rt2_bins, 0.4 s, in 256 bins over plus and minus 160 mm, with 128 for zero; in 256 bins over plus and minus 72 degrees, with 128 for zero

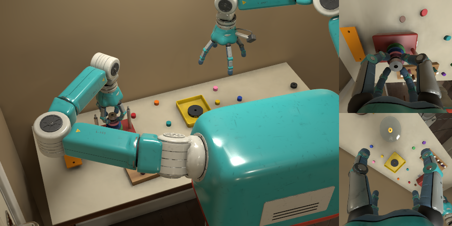R 419 11 306, 0 0 -100, 0 100 0, 126, tips 0 -73 123, 72 0 123, 0 72 123, -72 0 123. L 416 387 141, 0 -1 -100, 74 -68 1, 35, tips 0 24 123, 24 0 123, 0 -24 123, -24 0 123. Base. Camera -665 475 1230, 68 -18 -71, -26 -97 0

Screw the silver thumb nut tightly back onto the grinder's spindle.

0 128 128 128 128 128 128 0 128 128 128 128 128 128 128 128 128 128 128 128 128 128 128 128 128 217 184 128 128 128 128 128 128 128 128 128 128 128 128 128 128 128
